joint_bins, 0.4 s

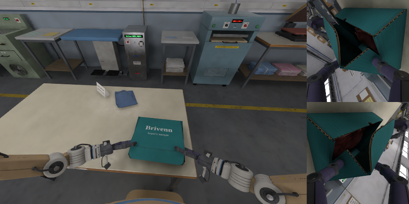R joints 48 49 -123 106 38 -2 11, 336 -116 116, 53 78 -33, -33 55 77, 59, tips 0 -38 146, 0 37 146. L joints 40 52 -104 94 24 20 11, 353 131 113, 42 -87 -25, 45 44 -78, 61, tips 0 38 146, 0 -40 146. Torso joints 605. Base. Camera 96 5 677, 70 4 -71, 6 -100 0

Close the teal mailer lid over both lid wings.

143 147 134 149 93 114 150 116 128 127 128 128 130 129 127 129 128 127 128 131 129 124 128 129 128 128 129 129 129 128 128 128
